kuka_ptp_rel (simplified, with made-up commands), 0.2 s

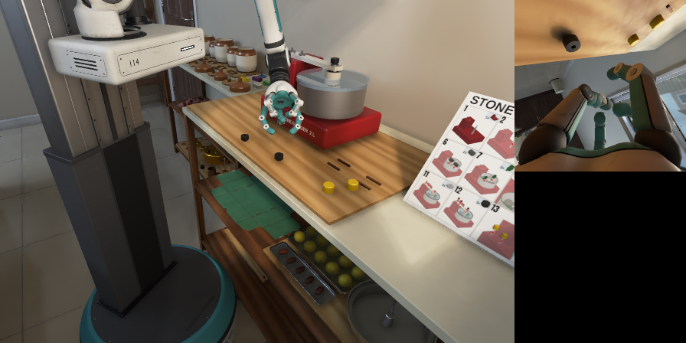R joints -60 57 106 -51 63 162, 400 240 957, 41 -69 -59, 31 -51 80, 32, tips 0 18 123, 29 -9 147, 16 22 109, -16 21 108, -29 -9 147. Torso joints 854. Base. Camera 755 -560 1347, -41 75 -53, 88 48 0

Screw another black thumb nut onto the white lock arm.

SET_thumb({thumb_x 0.0, thumb_y -3.7, thumb_z 4.7})
SET_index({index_x 3.6, index_y -1.6, index_z 0.2})
SET_middle({middle_x 1.0, middle_y 0.9, middle_z 4.1})
SET_ring({ring_x -1.4, ring_y 1.7, ring_z 3.9})
SET_little({little_x -2.8, little_y -0.9, little_z 0.3})
